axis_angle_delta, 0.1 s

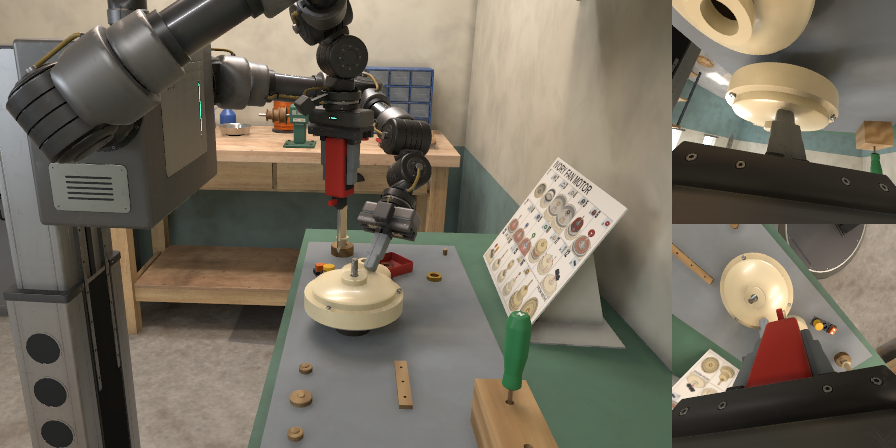R 390 63 290, 0 0 -100, -87 50 0, 42. L 454 60 120, -32 -63 -71, 89 -46 1, 0. Base. Camera 463 -956 539, -7 95 -32, 100 8 2

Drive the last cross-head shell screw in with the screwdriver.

right position: 3.8 -2.4 2.0; rotation: -0.39 0.92 -0.05 0.1; gripper: 3.0
left position: 0.0 -0.1 -0.3; rotation: 0.71 0.67 -0.20 0.3
base: 0.0 0.0 0.0
